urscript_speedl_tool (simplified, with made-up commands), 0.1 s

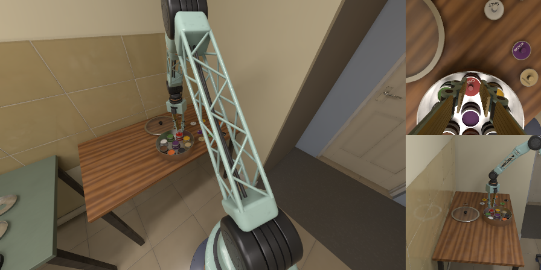R -184 669 855, 0 100 0, 96 0 -30, 32. Base. Camera 769, 0 65 76, 100 0 0

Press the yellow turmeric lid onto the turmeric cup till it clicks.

speedl(in_tool([0.213, 0.079, -0.041, 0.00, 0.00, 0.00]), a=5)
rq_move(193)
set_base([0.000, 0.000, 0.00])
